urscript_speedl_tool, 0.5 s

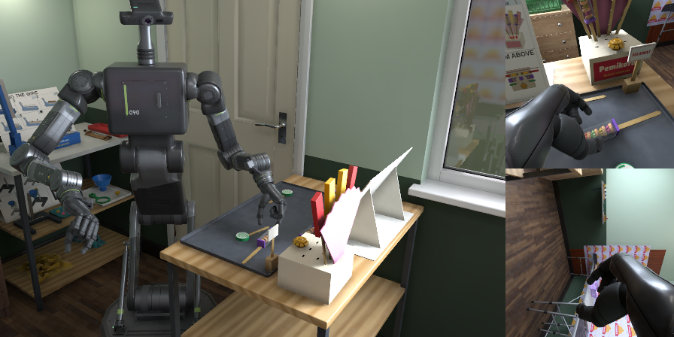R -468 655 1117, -15 67 -73, 93 -15 -33, 22, tips 15 21 125, 15 73 126, 6 43 74, -10 40 66, -21 39 60. L 64 719 1406, -25 86 -45, -87 0 49, 25, tips 15 -19 124, 15 -75 125, 6 -43 75, -10 -40 66, -21 -39 60. Base. Camera 789, 1 35 94, 100 -2 0

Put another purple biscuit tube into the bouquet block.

speedl(in_tool([0.000, 0.000, 0.000, 0.00, 0.00, 0.00]), a=5) # right
rq_move(198) # right
set_thumb([0.000, 0.000, 0.000]) # right
set_index([0.000, 0.000, 0.000]) # right
set_middle([0.000, 0.000, 0.000]) # right
set_ring([0.000, 0.000, 0.000]) # right
set_little([0.000, 0.000, 0.000]) # right
speedl(in_tool([0.003, 0.003, 0.001, 0.00, 0.00, 0.00]), a=5) # left
rq_move(187) # left
set_thumb([0.000, 0.000, 0.000]) # left
set_index([0.000, 0.000, 0.000]) # left
set_middle([0.000, 0.000, 0.000]) # left
set_ring([0.000, 0.000, 0.000]) # left
set_little([0.000, 0.000, 0.000]) # left
set_base([0.000, 0.000, 0.000])
